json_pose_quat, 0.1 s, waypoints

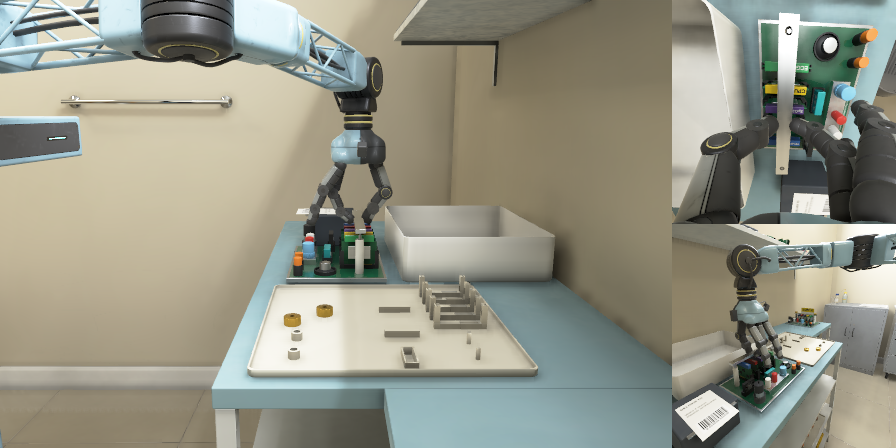R 741 292 109, 1 -4 -100, -99 -11 -1, 13, tips 0 -19 175, 30 96 176, 0 17 177, -30 95 176. Camera 830 -856 321, -12 97 -20, 99 12 0
{"arm": {"position": [0.741, 0.292, 0.109], "rotation": [0.011, 0.745, -0.667, 0.018], "gripper": 0.013, "thumb": [0.000, -0.019, 0.175], "index": [0.030, 0.096, 0.176], "middle": [0.000, 0.017, 0.177], "ring": [-0.030, 0.095, 0.176]}}

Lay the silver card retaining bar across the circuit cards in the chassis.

{"arm": {"position": [0.741, 0.292, 0.098], "rotation": [0.007, 0.744, -0.668, 0.016], "gripper": 0.000, "thumb": [0.000, 0.006, 0.163], "middle": [0.000, -0.022, 0.155]}}
